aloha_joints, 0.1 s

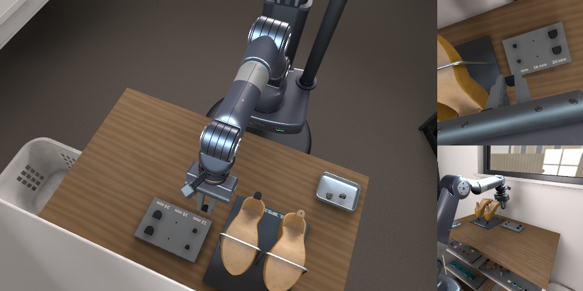R joints 8 36 44 -1 79 1, 659 -83 184, 35 -6 -93, -15 -99 1, 17. Torso joints 273. Base. Camera 891 -4 978, -45 -10 -89, -25 97 2
[0.133, 0.622, 0.767, -0.015, 1.385, 0.022, 0.15, 0.273, 0.000, 0.000, 0.000]

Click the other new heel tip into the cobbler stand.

[0.061, 0.566, 0.752, -0.039, 1.462, 0.090, 0.00, 0.273, 0.000, 0.000, 0.000]
